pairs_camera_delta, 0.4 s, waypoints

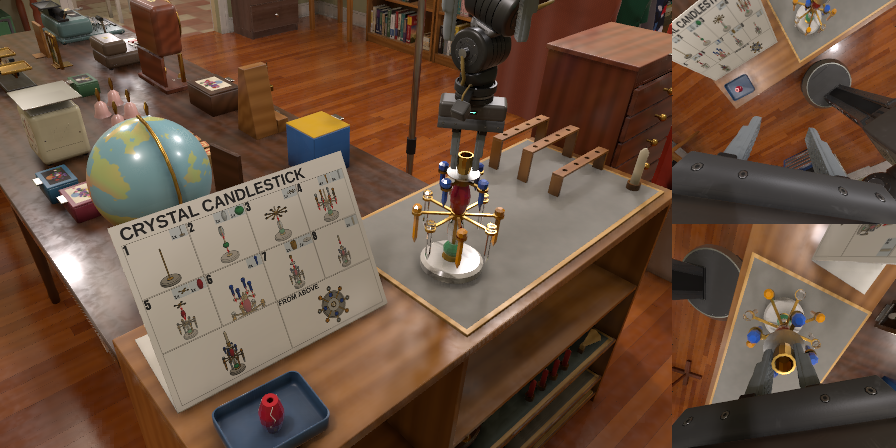R 235 -112 1021, 1 83 56, -97 -12 19, 27. L 154 -202 577, 1 83 56, 100 5 -8, 62. Camera 728, -1 -83 -56

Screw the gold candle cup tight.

R: position x=+0 y=+1 z=-1 rotation rx=+0.3 ry=+44.4 rz=+30.2 grip=-6 | L: position x=+0 y=+0 z=+0 rotation rx=-0.1 ry=+0.0 rz=+0.0
